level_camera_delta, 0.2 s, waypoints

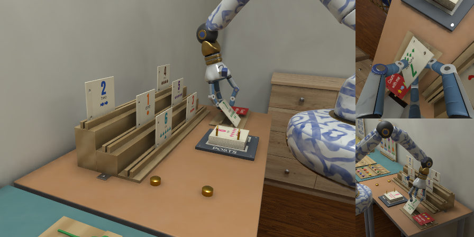R 180 230 884, 31 94 -12, -88 34 34, 32, tips 0 -24 147, 21 12 146, -21 12 146. Base. Camera 301, 1 31 95, 100 -5 0

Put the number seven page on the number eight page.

R492523503499501501512t500493500i507504500m493504500 B500500500
